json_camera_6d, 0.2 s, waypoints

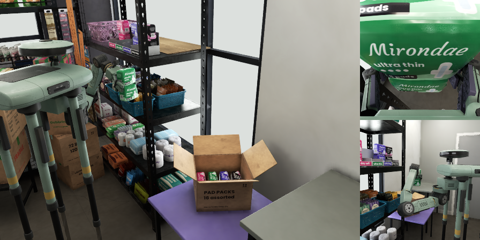R -290 -193 1653, 71 62 -32, -61 33 -72, 87. Base. Camera 1641, -2 -92 -40
{"arm": {"position": [-0.290, -0.193, 1.653], "rotation": [0.341, -0.708, -0.619, -0.612, 0.332, -0.718], "gripper": 0.087}, "base": [0.000, 0.000, 0.000]}

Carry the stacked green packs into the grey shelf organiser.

{"arm": {"position": [-0.312, -0.231, 1.673], "rotation": [0.375, -0.728, -0.573, -0.504, 0.359, -0.786], "gripper": 0.086}, "base": [0.000, 0.000, 0.000]}
